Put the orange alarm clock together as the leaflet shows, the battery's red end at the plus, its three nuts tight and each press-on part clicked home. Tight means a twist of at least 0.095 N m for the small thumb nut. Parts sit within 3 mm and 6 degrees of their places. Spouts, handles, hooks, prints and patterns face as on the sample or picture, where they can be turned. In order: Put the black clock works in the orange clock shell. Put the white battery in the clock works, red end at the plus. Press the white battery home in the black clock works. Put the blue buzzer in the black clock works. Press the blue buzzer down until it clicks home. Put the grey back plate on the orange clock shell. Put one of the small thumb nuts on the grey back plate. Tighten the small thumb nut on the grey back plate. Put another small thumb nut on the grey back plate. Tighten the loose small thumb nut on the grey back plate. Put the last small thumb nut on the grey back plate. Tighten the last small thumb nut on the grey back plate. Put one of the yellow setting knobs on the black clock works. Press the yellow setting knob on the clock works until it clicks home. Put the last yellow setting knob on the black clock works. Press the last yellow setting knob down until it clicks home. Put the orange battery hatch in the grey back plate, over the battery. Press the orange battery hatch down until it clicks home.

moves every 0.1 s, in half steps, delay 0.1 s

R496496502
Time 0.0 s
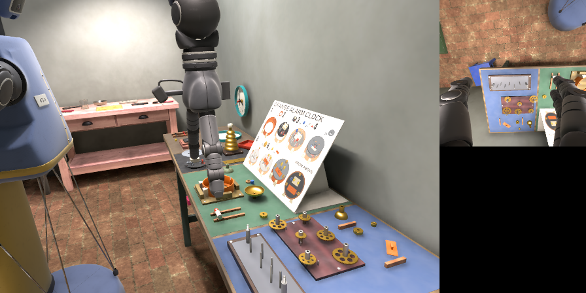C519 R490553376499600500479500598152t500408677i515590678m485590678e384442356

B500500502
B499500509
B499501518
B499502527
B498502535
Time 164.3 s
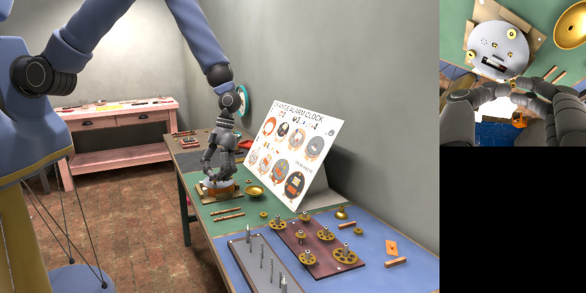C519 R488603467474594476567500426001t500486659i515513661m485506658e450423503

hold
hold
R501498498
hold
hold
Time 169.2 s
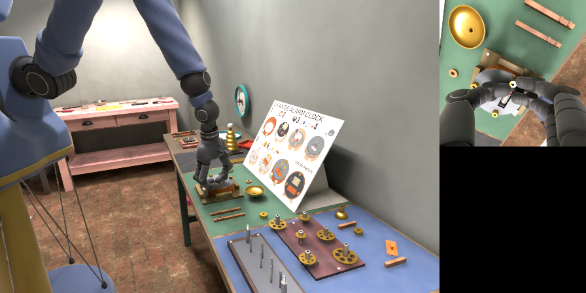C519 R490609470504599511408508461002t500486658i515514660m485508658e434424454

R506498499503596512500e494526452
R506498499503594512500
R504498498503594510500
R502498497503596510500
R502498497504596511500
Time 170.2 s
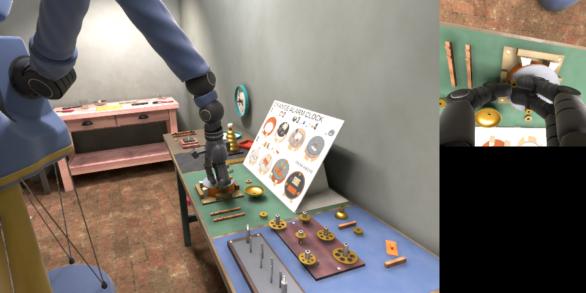C519 R493609468504599511482490598001t500487658i515515661m485507657e425436430

R495500496503598512500
R494500498503598512500
R494500498504598511500
R494500498503596510500
R493498499501594511500
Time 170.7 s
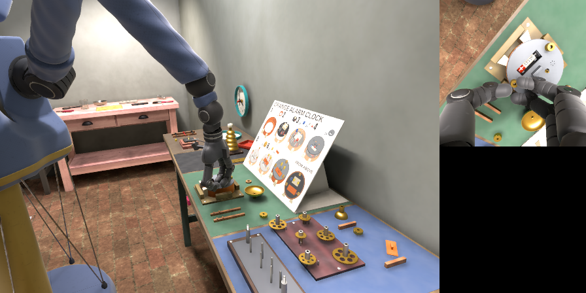C519 R492610466504599511576490564001t500487658i515516661m485507657e420443420

R493498499504594511500t500504498i500492496
R493500502504594511500
R493498502504596511500
R494498505503578510500
R495498504501538506500
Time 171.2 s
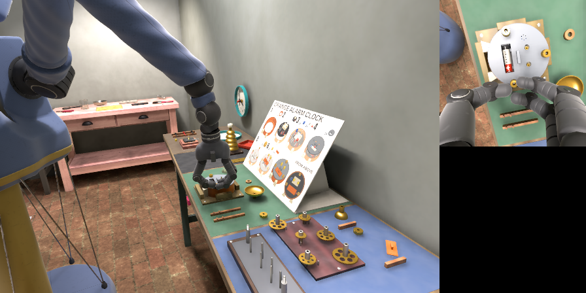C519 R490610466504599511599498489001t500487658i515515661m485507657e416451411

hold
hold
R500498503498496499500t500503498i500494497
R502498501500488497500t500501499i500497499e510508503
R504498501498454493500t500499500i500501500m500501500
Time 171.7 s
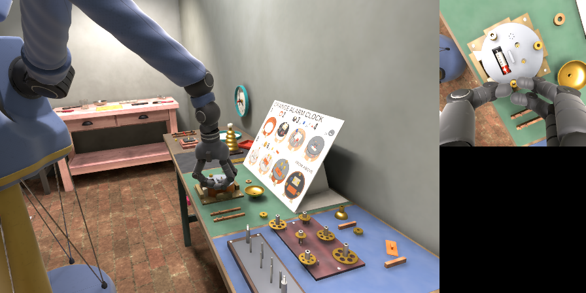C519 R490610466503599511598499482002t500487658i515515660m485507657e416452411

R504498501496420489500t500498500i500502500m500502500
R505498504496406489500t500497500i500504500m500504500
R505498504496404489500t500496500i500504500m500504500
R505496504497404488500i500502500m500505501
R505496504497404488500i500499500m500505502
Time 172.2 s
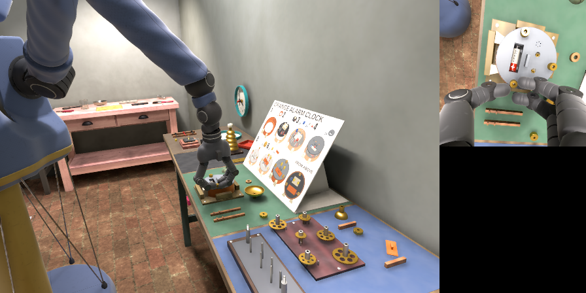C519 R492610466504599510582491557009t500483659i515519661m485511657e420443420

R504496505496404489500m500505502
R502496507496404489500
R501496508499404489500
R500496510499402489500
R498496509497404488500e523488536
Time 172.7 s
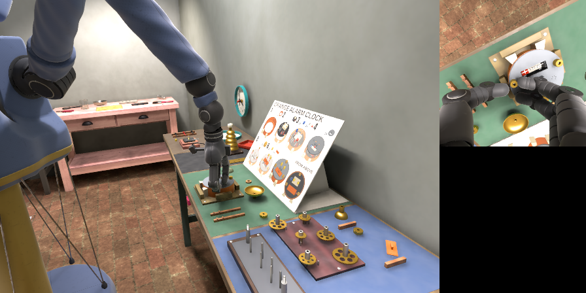C519 R493609468504599511493489599012t500482658i515517660m485516659e425436431

R497498508497404488500e523488536
R497498508496404489500e525488540
R495496506496404489500e525486542
R494496505497404488500
R492496504497404488500
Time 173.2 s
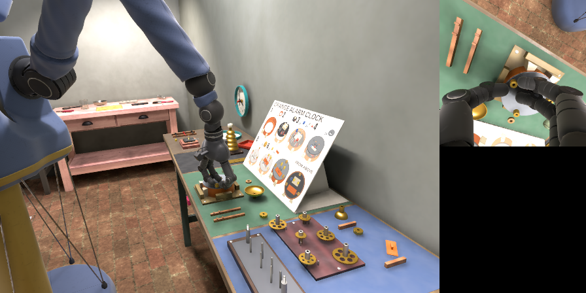C519 R492609469503599511421496561012t500482658i515517660m485516659e430430442

R492498504496402489500
R492498504496402489500
R492498501499406489500
R491496498499406489500
R492496497497404488500
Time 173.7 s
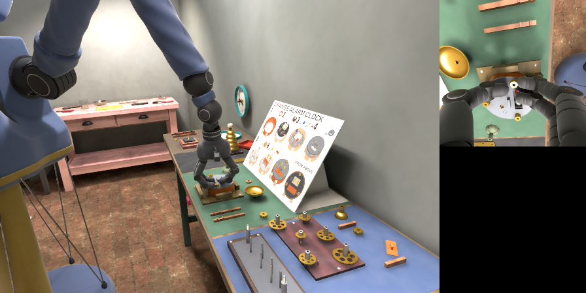C519 R490609470503599511407507464012t500482658i515517660m485516659e434425454

R492498497496402489500
R492498497496404489500
R494498495499404489500
R495498494499404489500
R495498494497404488500
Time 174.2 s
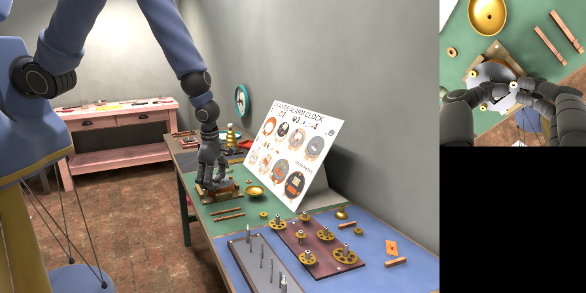C519 R489609469503599510467511406012t500482658i515517660m485516659e439422467

R496498495497402488500
R498498493496404489500e523510533
R501498493496406489500
R499498494497414490500
R498498496499448494500
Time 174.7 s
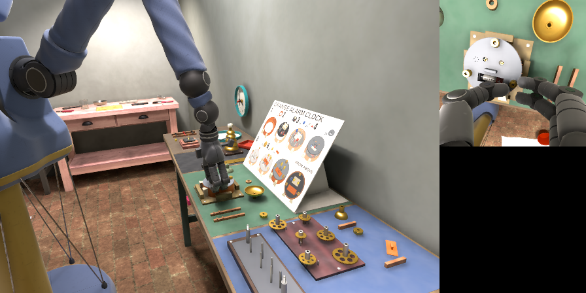C519 R489610467503599510562506422012t500482658i515517660m485516659e443422478

hold
hold
Rt500501500i500499499
R497496500500504500500t500505500i500494499m500496500
R497496500500506500500m500496501
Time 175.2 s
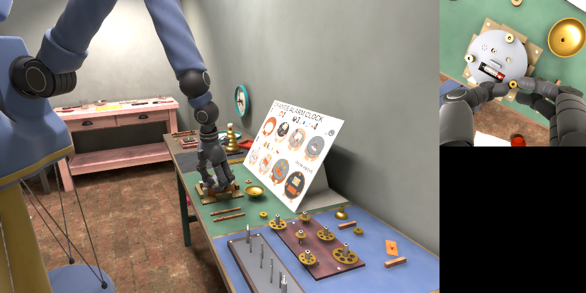C519 R489610467503599510567505426011t500482658i515517660m485516659e443422478

R497496500500506500500t500505500i500495500m500496500
R497498500502508501500t500501500i500501500m500495500
R497498500502508501500t500499500m500495500
R497498500502514501500m500495500
R498498503502544504500t500501499i500497499m500500499
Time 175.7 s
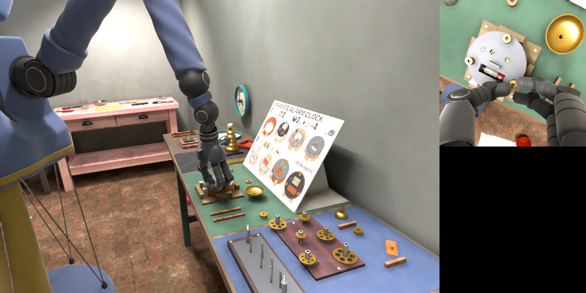C519 R489609467504599511559507420004t500485659i515515660m485508660e443422477

R495498506503578510500t500504498i500495499m500500499
R495496506501594511500t500505498m500500499
R497496508503596510500i500495498m500499499
R499496507504594511500t500506497i500494498m500498499
R499498507504596511500i500494497
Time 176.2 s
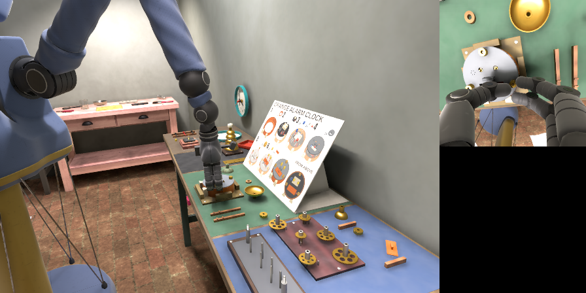C519 R489609468504599511487511401003t500486659i515514661m485508659e438422467

R501498506504596511500t500507496i500493497m500498499
R502498507504594511500
R504498505503596512500
R505498504501596511500
R505498504503594510500
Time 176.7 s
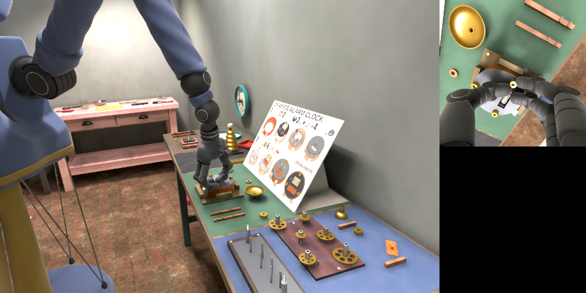C519 R490609470503599511413508452002t500486659i515515661m485506658e434424455

R504498501504596511500
R506498499504596511500e492530451
R504498498503594510500t500507496i500491496m500499500
R504498498501596511500
R502498497503596512500
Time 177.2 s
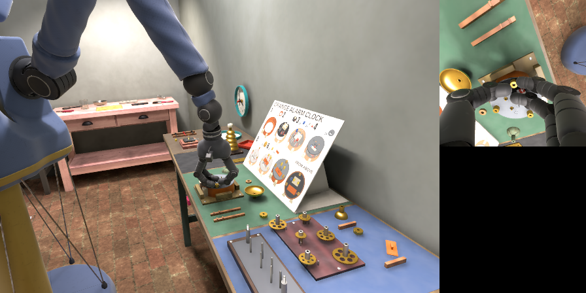C519 R492609470504599511409499541001t500487659i515515661m485506658e430429443

R502500497504596511500
R501500496504598511500
R499500494504600511500
R499500494503600512500
R498500496503600512500
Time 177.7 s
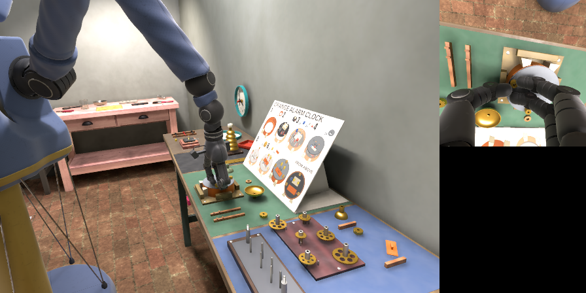C519 R493609468503599511481490598000t500487658i515515662m485505658e425436431

R498500496501600511500
R496498495503598510500
R495498496504598511500
R494500498504596511500i500489494
R494498498501596511500
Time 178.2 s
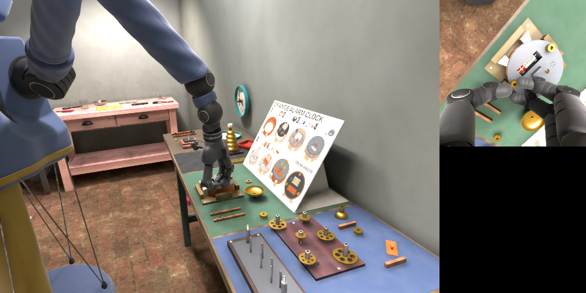C519 R492609466503599511570489571000t500487658i515516662m485505658e420443420

R494498501501596511500
R493498502504596511500
R493498502504594511500
R493498502503576510500
R496498502501540506500
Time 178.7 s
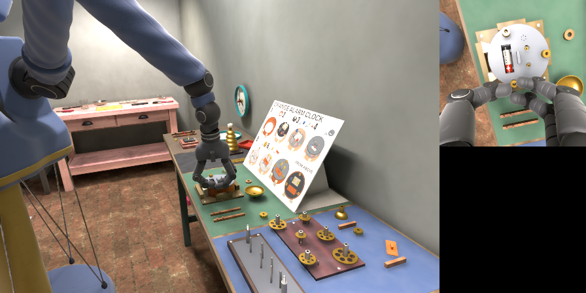C519 R490609466504599511599498489000t500487659i515515662m485505658e416451411

hold
Rt500505497i500490494
Rt500506497
R499500502498498499500t500503499i500494497
R500500500498496499500t500501500i500499500
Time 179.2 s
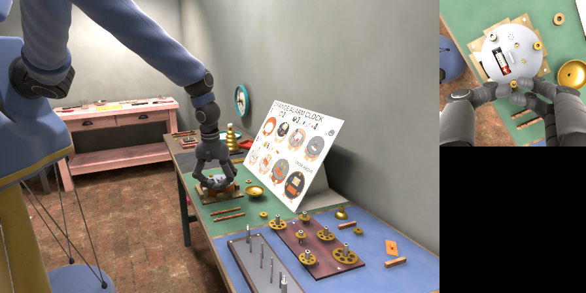C519 R490609466503599511598499479001t500487659i515515662m485505658e416451411

R502500501500476497500t500499500i500501500m500501500
R504500501498438493500t500497500i500503500m500503500e517496513
R506498502496412489500t500495500i500505500m500505500
R506498502497404488500t500495500i500505500m500508501
R505496504497404488500i500501499m500508501
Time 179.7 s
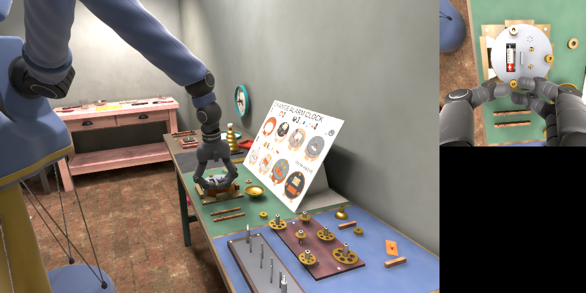C519 R491610466504599511592492539009t500483659i515519662m485510658e419447416

R504496505497404488500i500498499m500506502
R504496505496404489500m500504502
R504496505496404489500t500500499i500498499
R502496507497404488500
R501496508499404489500m500501500
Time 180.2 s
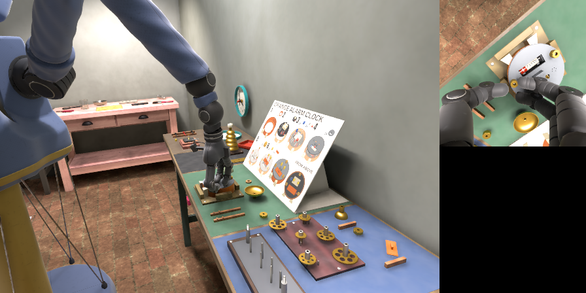C519 R493610467504599511513488598013t500481658i515517660m485516660e424439426

R498496509496404489500
R498496509496404489500
R498496509497402488500
R497498508497404488500
R494498505496404489500
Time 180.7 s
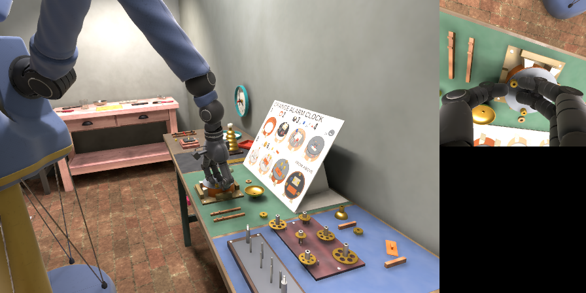C519 R493609469504599511435494575013t500481658i515517660m485517660e429431438

R494496505497404490500
R492496507499404489500
R492498504497402488500
R492498501497404488500
R490496500499404489500
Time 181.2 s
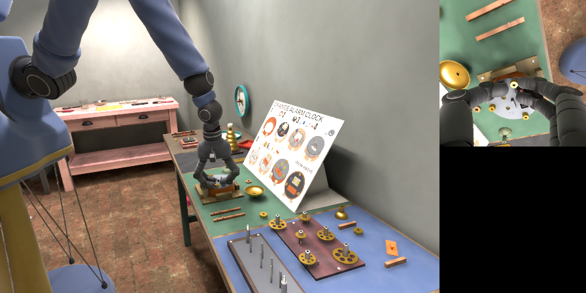C519 R491609470503599511402505482013t500481658i515517660m485516660e433426451

R491496498497404488500
R492498497497404488500
R492498497496404489500
R492498497496404489500
R495498496499404489500
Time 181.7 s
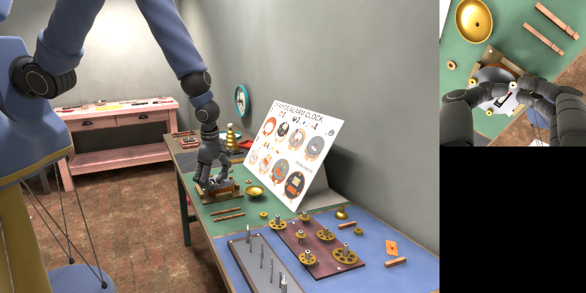C519 R489609469503599510448510415013t500481658i515517660m485517660e437422464

R495498494499404489500e521506532
R496498492496404489500e521506532
R498498493496404489500e525508537
R499498494497404488500
R499498494499404489500
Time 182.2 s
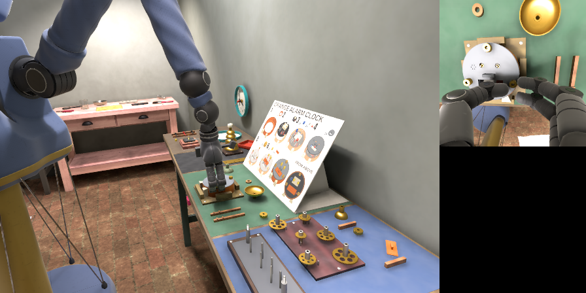C519 R489610467504599510547507412013t500481658i515517660m485517660e442421475

R499498494498424493500
R498498496498466496500
hold
hold
hold
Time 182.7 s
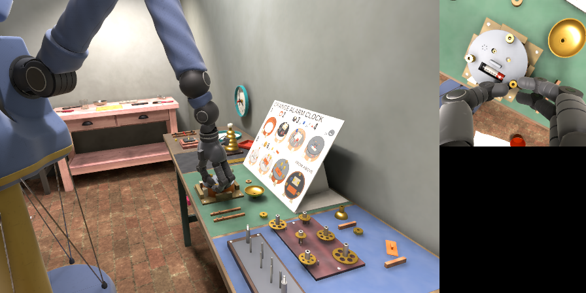C519 R489610467504599510567505426013t500481658i515517660m485517660e444422479

hold
R497496500500502500500t500505500i500495500m500495500
R497496500502506501500
R497496500502508501500i500495500m500495500
R497498500500508500500t500504501i500500499m500495500
R497498500500506500500t500498500i500500499m500495500
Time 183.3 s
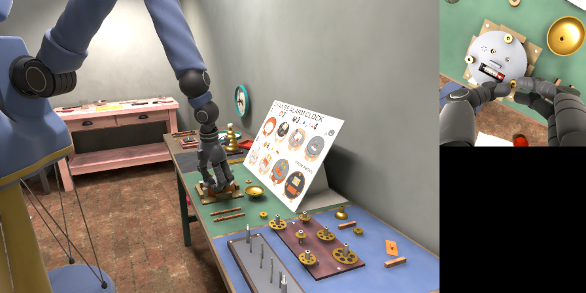C519 R489609467503599511564506423005t500486658i515514661m485512660e443421478

R497498500502512501500t500499500i500499499m500500499
R498498503502546504500t500501498i500496499m500500499
R495498506503580510500t500505497i500494498m500499498
R495496506504592511500t500506496i500493497m500496498
R497496508504596511500
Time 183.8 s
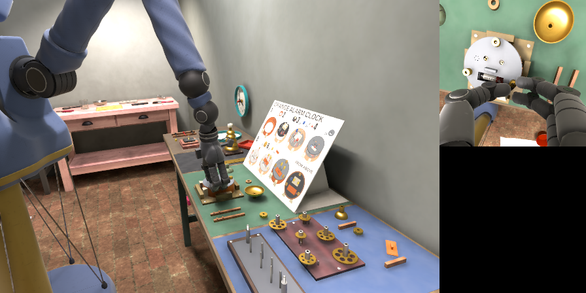C519 R489610468504599511524510404004t500485659i515514660m485509659e440421471

R499496507504596511500t500507496
R499496507504596511500
R502496507503596512500
R504496505503596512500m500499500
R504496505503594510500
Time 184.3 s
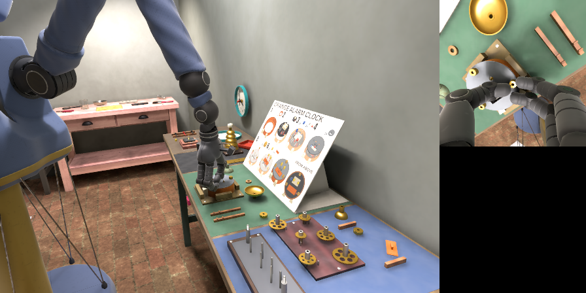C519 R489609469503599511437511423002t500485659i515514660m485506657e436423460

R505498504503596510500
R506498502504596511500e494526452
R506498502504594511500
R506498499501594511500
R506498499501596511500
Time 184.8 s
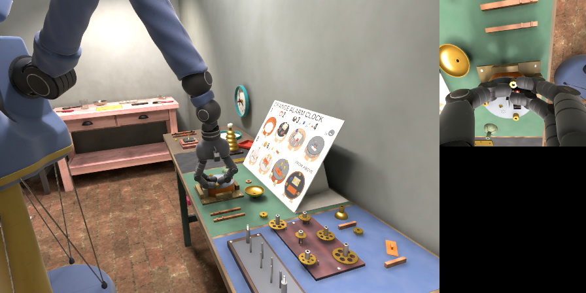C519 R491609470504599511400503505001t500486658i515515661m485505657e432427448

R504498498504596511500i500491496
R504498498504596511500
R502498497503596510500
R501498496503598510500
R501498496503600512500
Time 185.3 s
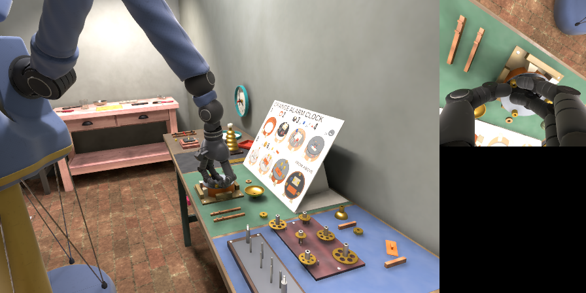C519 R493609468504599510453493588001t500487658i515515661m485505657e428432436

R499498494503600512500
R499498494504600511500e490540454
R496498495504600511500
R496498495503598512500
R495498496503598512500
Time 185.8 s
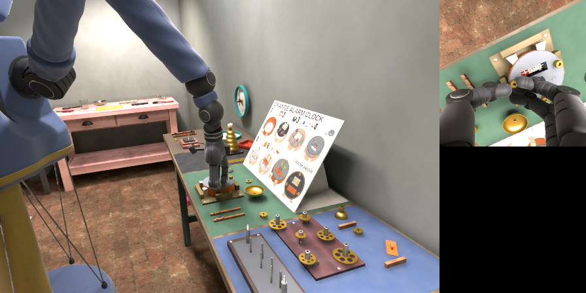C519 R492609466503599511547489588001t500487658i515515662m485505657e423440424

R494498498503596510500t500505498i500489494
R493498499503596510500
R493498499503594512500
R492498501503594512500
R493498502503596510500
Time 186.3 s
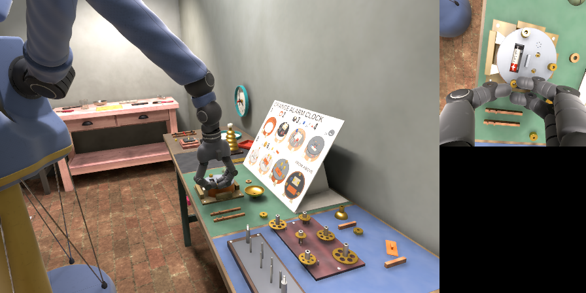C519 R491609466503599511597494524001t500487658i515515662m485505657e418448414

R493498502503578510500
R496498502501538506500
hold
R499498502500500500500
hold
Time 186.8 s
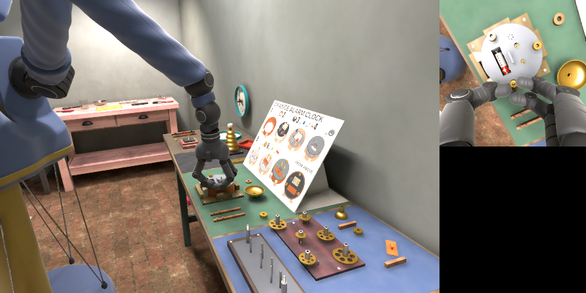C519 R490609466503599511598499479001t500486659i515515661m485505657e416451411

Rt500503499i500494497
R499500502498496499500t500501500i500499500
R500500500498476496500t500499500i500501500m500501500
R503500500498440493500t500497500i500503500m500503500
R504500501497414490500t500495500i500505500m500505500
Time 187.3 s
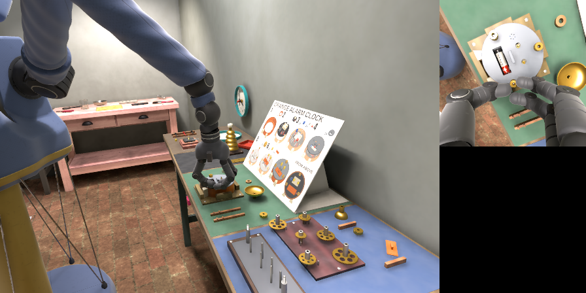C519 R490610465503599511600497493002t500486659i515515661m485505657e417449413

R505498504497404488500m500505500
R505496506497404488500i500504500
R504496505496402489500i500499499m500506501
R504496505496402489500m500506502
R505496506499402489500i500497499
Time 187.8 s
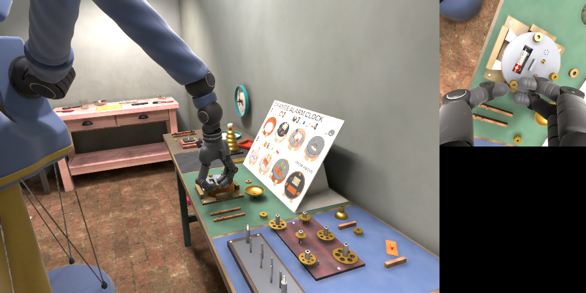C519 R492610466503599510564490576012t500482659i515519661m485512658e423441424

R504496508499402489500e523486533
R501496508497402488500
R498496509497404488500m500501501
R497496508497402488500
R497496508496402489500
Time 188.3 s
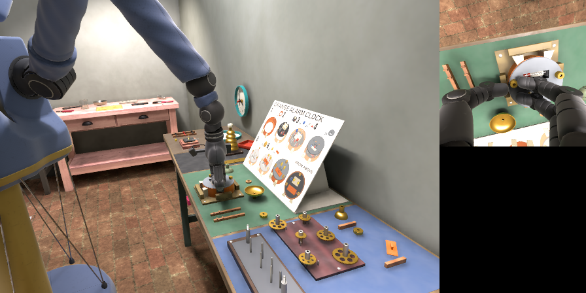C519 R493609468503599511475490596013t500481659i515517660m485516660e427434434

R495496506496402489500
R494498505497402488500
R494498505497402488500
R492496504497402488500
R490496503497402488500
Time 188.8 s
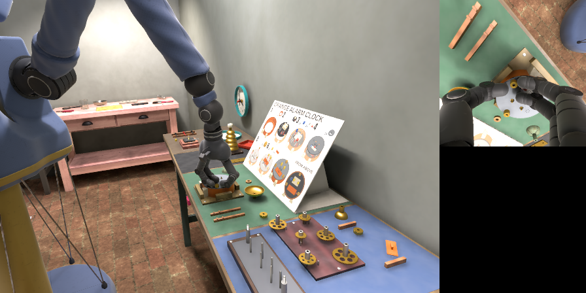C519 R492609470503599510406499535013t500481659i515517660m485516660e432427447

R490496503496402489500
R492498501496402489500
R493498499499404489500
R492498497499404489500e520500530
R491498495496406489500e521500532
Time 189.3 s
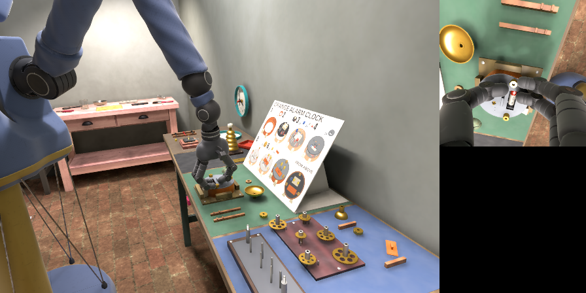C519 R490609470503599511417509445013t500481659i515517660m485516660e436423459

R494498495496406489500e522500537
R494498495499406489500
R495498494499408489500
R496496495496406489500
R497498498498432493500
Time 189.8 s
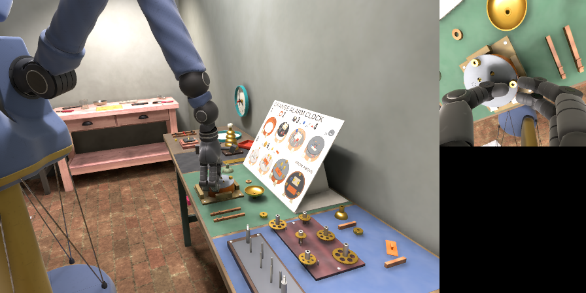C519 R489610468504599510493511401013t500481659i515517660m485516660e440421470

R497498498500470497500
hold
hold
Rt500501500i500499500m500499500
R499498502500504500500t500505500i500494500m500495500
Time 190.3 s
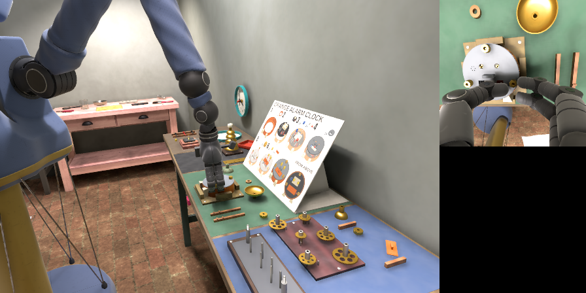C519 R489610468503599511516510402013t500481659i515517660m485516660e440421472

R499498502500506500500
R496496502500508500500t500505500i500494500m500495500
R496496502502508501500t500499500i500500499m500495500
R497498500502506501500m500495500
R499498502500514500500t500502498i500496498m500499499
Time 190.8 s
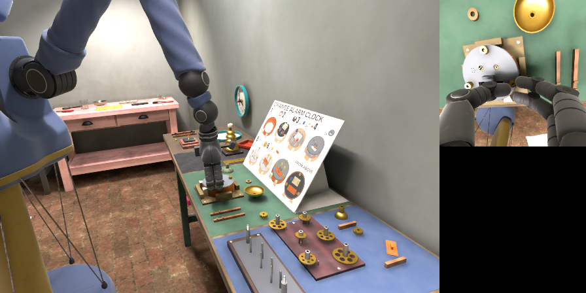C519 R489610468503599511509511401004t500485659i515514661m485509660e440421470

R499496504502546504500t500508495i500491496m500496497
R499496507503578510500
R501496506504592511500t500509496i500491496
R502496507503594510500t500509495i500490496m500497499
R504498505503594510500t500510495i500489495m500498499
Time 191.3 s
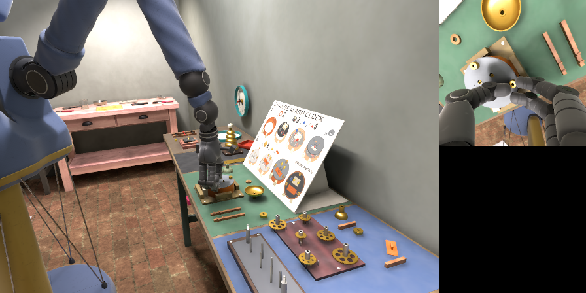C519 R489609469504599511451511414001t500486659i515514661m485506657e436422462

R504498505504594511500t500510494i500488494m500497499
R505498504504594511500
R506498502504594511500t500511493i500486493m500498499
R504498501504596511500
R506498499503598512500t500512493i500485493m500498499
